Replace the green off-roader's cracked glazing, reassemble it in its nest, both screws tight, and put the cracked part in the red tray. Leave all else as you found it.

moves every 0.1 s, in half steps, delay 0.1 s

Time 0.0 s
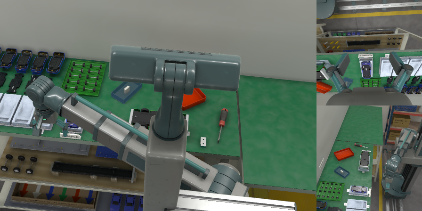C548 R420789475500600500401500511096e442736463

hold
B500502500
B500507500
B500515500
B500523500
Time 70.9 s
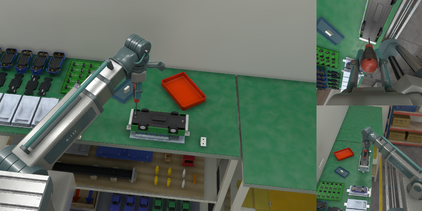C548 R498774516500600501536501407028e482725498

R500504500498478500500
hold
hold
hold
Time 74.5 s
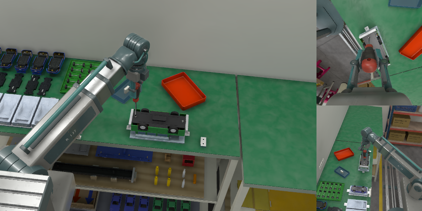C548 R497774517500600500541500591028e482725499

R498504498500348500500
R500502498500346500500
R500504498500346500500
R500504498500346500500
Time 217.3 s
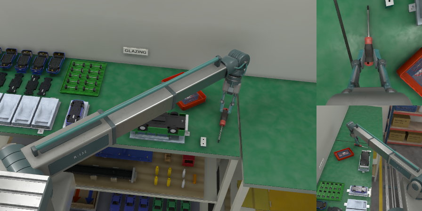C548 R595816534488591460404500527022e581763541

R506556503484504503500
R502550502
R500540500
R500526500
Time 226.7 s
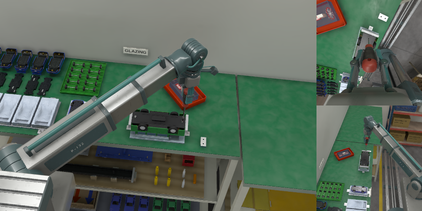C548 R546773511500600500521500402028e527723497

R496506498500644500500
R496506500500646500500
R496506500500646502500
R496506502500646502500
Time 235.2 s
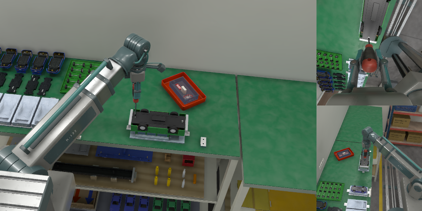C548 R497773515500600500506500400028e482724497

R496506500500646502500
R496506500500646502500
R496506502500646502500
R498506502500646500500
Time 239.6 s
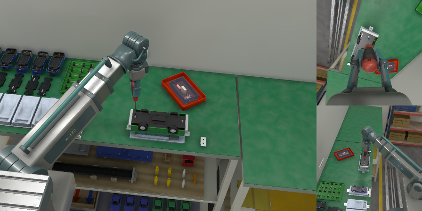C548 R496772516500600500455500589028e481723498

R500500498500352500500
R502498498500352500500
R502498498500350500500
R502500496500350500500
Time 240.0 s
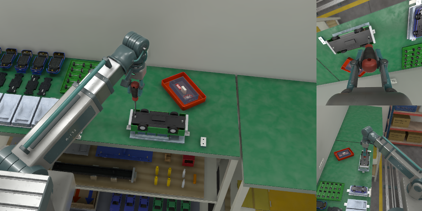C548 R496772516500600500403500524028e481723498

R502500498500352500500
R504500498500352500500
R504500500500352500500
R504502500500358500500
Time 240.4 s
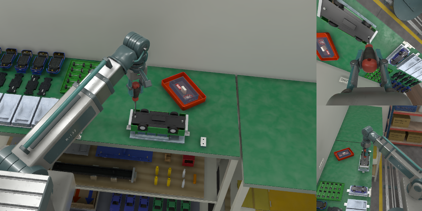C548 R497772515500600500419500441028e481723497

R502508500500400500500
R500516500500454500500
R498516500500528500500
R496510500500590500500
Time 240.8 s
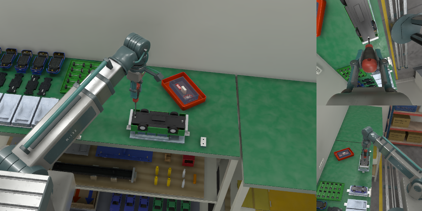C548 R497773515500600500458500409028e482724497

R496504500500630500500
R496504500500646500500
R496504502500650500500
R498504502500652500500
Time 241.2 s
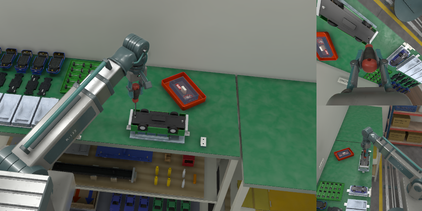C548 R497774515500600500409500458028e481725497

R498502502500652500500
R498502504500652500500
R500502504500652500500
R500502504500650500500
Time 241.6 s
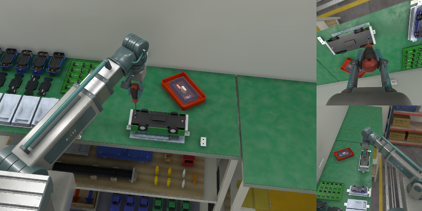C548 R496774516500600500410500544028e481725498

R502502504502650500500
R502502502502650500500
R502502502502652500500
R504502502500652500500
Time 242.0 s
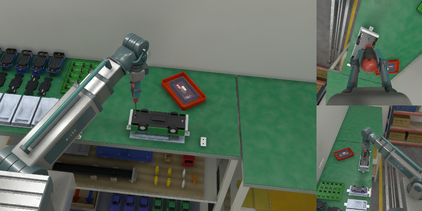C548 R496774516500600500476500597028e481725498

R504502502500652500500
R504502502500652500500
R504502500500652500500
R504502500500652500500
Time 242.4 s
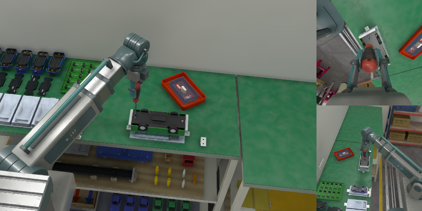C548 R497774517500600500560500580028e482725499

R504502498500650500500
R504502498500650500500
R502502498500652498500
R502502498500644498500
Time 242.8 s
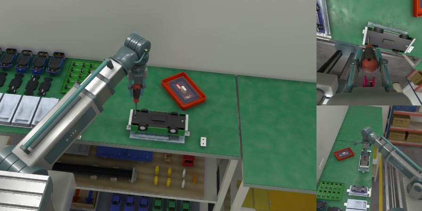C548 R497774516500600500600500506028e482725498

R500502498500602498500
R502502498500556500500
hold
hold
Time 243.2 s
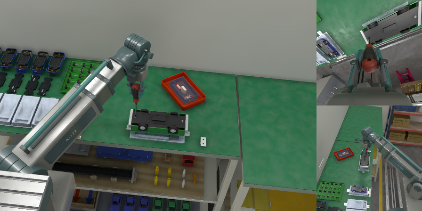C548 R498774516500600500588500452028e482725498

R500502500
hold
R500498500500496498500
R500490500500488498500
R500486502500458500500
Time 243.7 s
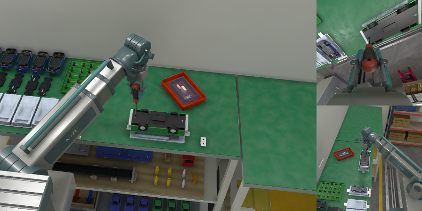C548 R498774516500600500587500451028e482725498

R500488502500416500500
R498494504500380500500
R496498502500362500500
R496498502500354500500
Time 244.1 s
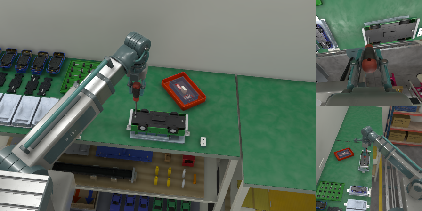C548 R498772516500600500599500489028e482723498

R496500500500352500500
R498500500500352500500
R498500500500352500500
R498500500500352500500
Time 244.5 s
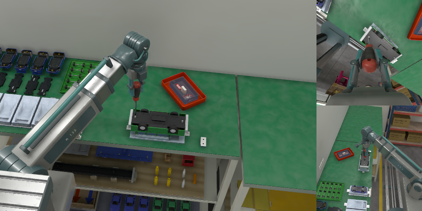C548 R497772517500600500574500567028e482723498

R496500500500352500500
R496500498500352500500
R498498496500352500500
R498498496500352500500
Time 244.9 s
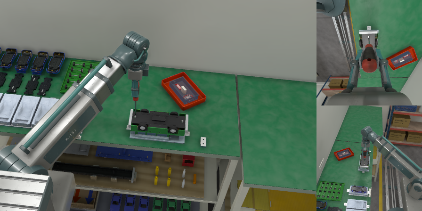C548 R496772517500600500497500600028e481723498

R500500496500352500500
R500500496500350500500
R500500496500350500500
R502500498500352500500
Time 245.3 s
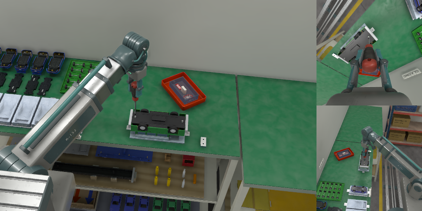C548 R496772516500600500422500562028e481723498

R502500498500352500500
R504500498500352498500
R504500498500352498500
R502498498500352500500
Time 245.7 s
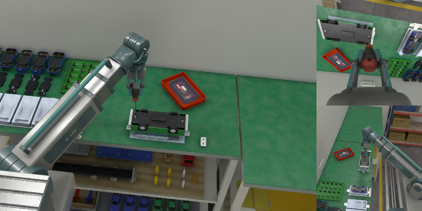C548 R497772516500600500402500481028e481723497

R502498500500350500500
R502504500500376500500
R502514500500422500500
R500518500500492500500
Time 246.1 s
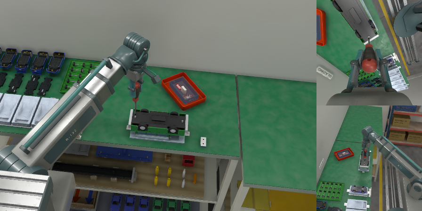C548 R497772515500600500449500414028e482723497

R498512500500562500500
R496506500500614500500
R496504500500640500500
R496504502500648500500
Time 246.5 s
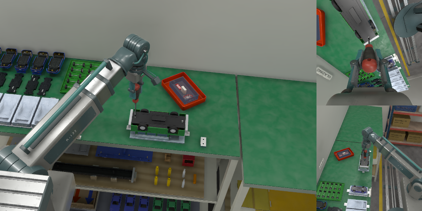C548 R497774515500600500434500424028e481725497

R498504502500650500500
R498504504500652500500
R498504504500652500500
R500504504500652500500
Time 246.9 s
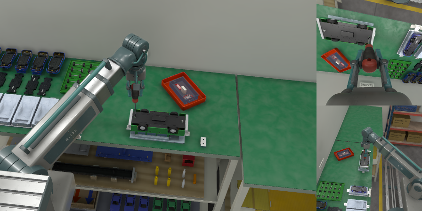C548 R496774516500600500400500500028e481725498

R500504504502652500500
R500504504502652500500
R502504504502652500500
R502504504502652500500
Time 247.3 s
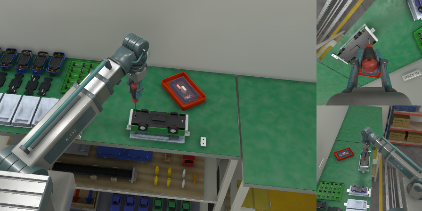C548 R496774516500600500437500577028e481725498

R504504502502652500500
R504504502502652500500
R504504502500652500500
R504504502500652500500
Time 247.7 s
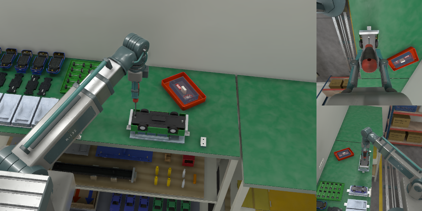C548 R497774517500600500519500598028e481725498

R504504500500654500500
R504504498500654500500
R504504498500652500500
R502504498500652500500
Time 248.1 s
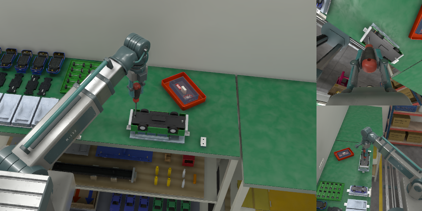C548 R497774517500600500588500548028e482725499

R502504498500652498500
R500504498500626498500
R500504498500580500500
hold
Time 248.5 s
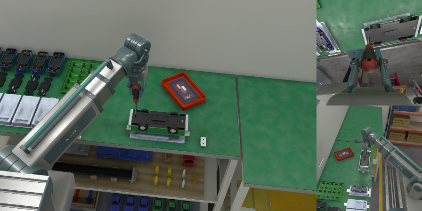C548 R497774516500600500594500466028e482725498

hold
hold
hold
R500494500500492500500
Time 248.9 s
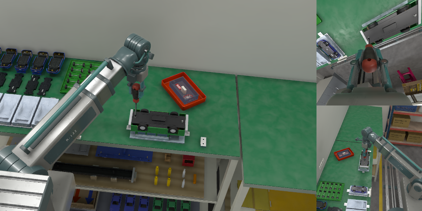C548 R498774516500600500587500451028e482725498

R500486502500478500500
R500486502500438500500
R498490502500398500500
R498496502500368500500
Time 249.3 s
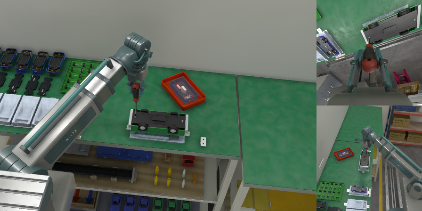C548 R498773516500600500593500463028e482724498

R498498502500358500500
R496500502500354500500
R496500502500352500500
R496500500500352500500
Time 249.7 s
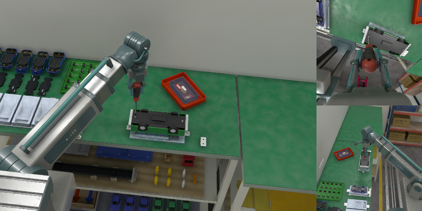C548 R497772517500600500592500540028e482723498

R498500500500352500500
R498500498500352500500
R498500498500350500500
R498500496500350500500
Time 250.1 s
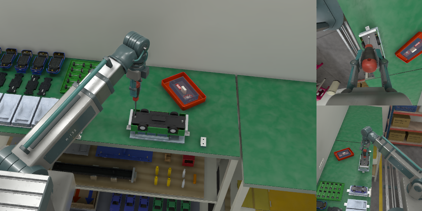C548 R497772517500600500529500596028e481723499

R498500496500352500500
R498500496500352500500
R498500496500352500500
R500500496500352500500
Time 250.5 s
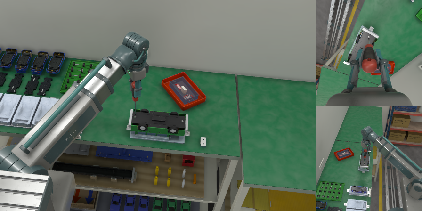C548 R496772516500600500446500584028e481723498

R502500496500352500500
R502498498500352500500
R502498498500350500500
R502500498500350500500
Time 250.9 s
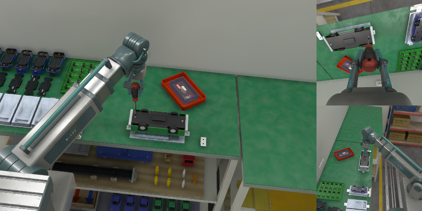C548 R496772516500600500401500513028e481723497

R504500498500352500500
R504500500500352500500
R504500500500360500500
R502508500500400500500
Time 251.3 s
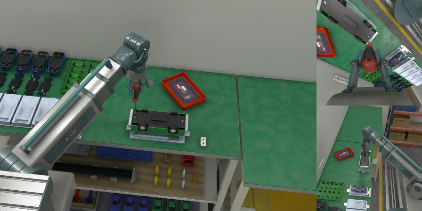C548 R497772515500600500426500433028e482723497

R500516500500454500500
R498516500500528500500
R498510500500590500500
R496504500500628500500
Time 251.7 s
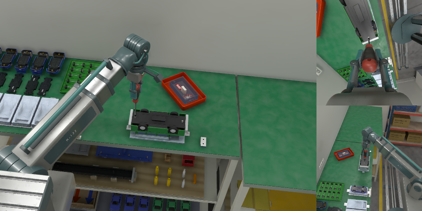C548 R497774515500600500455500411028e482725497

R496504502500644500500
R496504502500650500500
R496504502500652500500
R498504502500652500500
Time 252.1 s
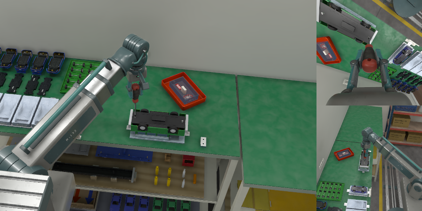C548 R496774515500600500405500468028e481725497

R498504504500652500500
R500504504500652500500
R500504504500654500500
R502504504502654500500
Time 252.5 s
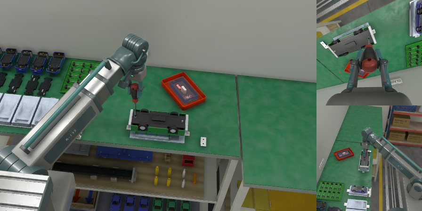C548 R496774516500600500415501552028e481725498

R502504504502652500500
R504504502502652500500
R504504502500652500500
R504504502500652500500
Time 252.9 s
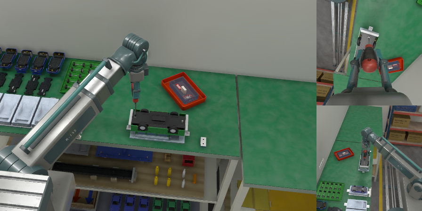C548 R496774517500600500486500599028e481725498

R504504502500652500500
R504504500500652500500
R504504500500654500500
R504504498500654500500
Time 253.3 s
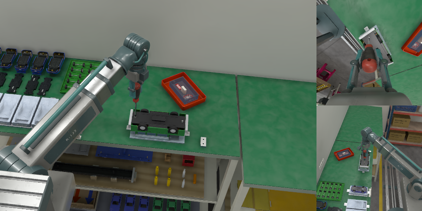C548 R497774517500600500567500574028e482725499

R502504498500652500500
R502504496500652500500
R502504496500644500500
R502504498500604500500
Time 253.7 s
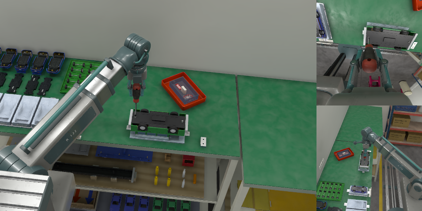C548 R497774516500600500600500495028e482725498

hold
R500504500500522500500
hold
hold
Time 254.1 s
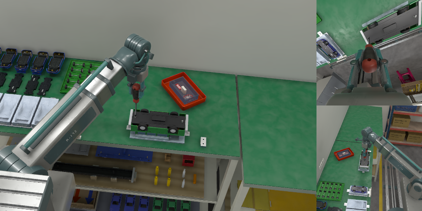C548 R498774516500600500588500452028e482725498

hold
R500494502500492500500
R500486502500478500500
R500486502500438500500
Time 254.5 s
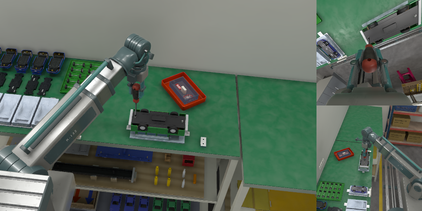C548 R498774516500600500588500453028e482725498

R498490502500398500500
R498496502500370500500
R496498502500358500500
R496500502500354500500
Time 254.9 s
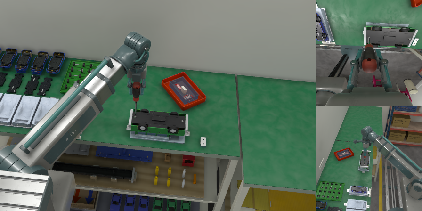C548 R497772517500600500600500509028e482723498

R496500502500352500500
R496500500500350500500
R498500500500350500500
R498500498500352500500
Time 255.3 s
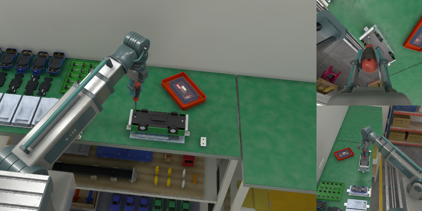C548 R497772517500600500558500582028e482723499

R498500498500352500500
R498500496500352500500
R498500496500352500500
R498500496500352500500
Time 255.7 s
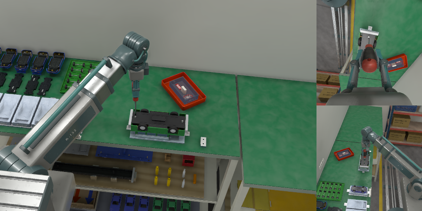C548 R496772516500600500475500597028e481723498

R500500496500352500500
R500498496500352500500
R500498496500350500500
R502500498500350500500
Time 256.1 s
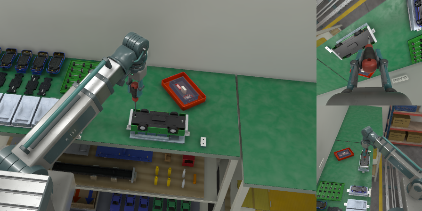C548 R496772516500600500410500544028e481723498

R502500498500352500500
R504500498500352500500
R504500498500352500500
R504500500500352500500
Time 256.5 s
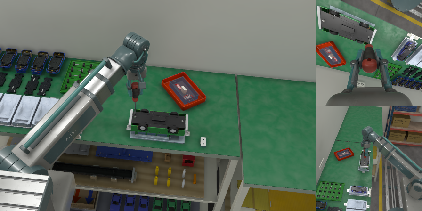C548 R497772515500600500408500460028e481723497

R504502500500360500500
R502508500500398500500
R500516500500452500500
R498516500500528500500
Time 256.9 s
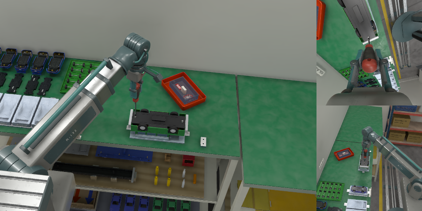C548 R497773515500600500458500409028e482724497

R496510500500590500500
R496504500500630500500
R496504502500646500500
R496504502500650500500
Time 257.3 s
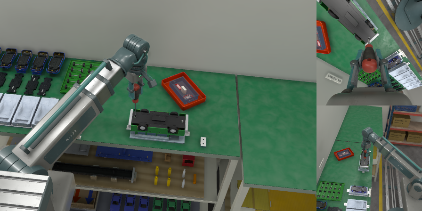C548 R497774515500600500420500439028e481725497

R498504502500652500500
R498504504502652500500
R498504504502652500500
R500504504500652500500
